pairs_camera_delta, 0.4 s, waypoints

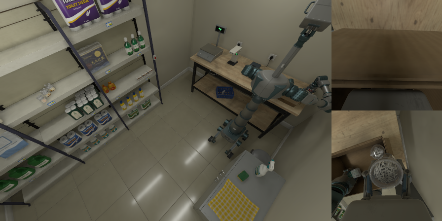R 1624 -219 1537, 31 43 85, 45 72 -53, 49. L 1440 -228 1771, -3 46 89, 74 -59 33, 54. Base. Camera 2365, -8 -56 -82

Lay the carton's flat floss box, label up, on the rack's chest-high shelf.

R: position x=+0 y=+0 z=+0 grip=-3 | L: position x=-19 y=-75 z=-115 rotation rx=+0.3 ry=+2.6 rz=+3.1 grip=-4 | base forward=+0 left=+0 turn_left=+0.0
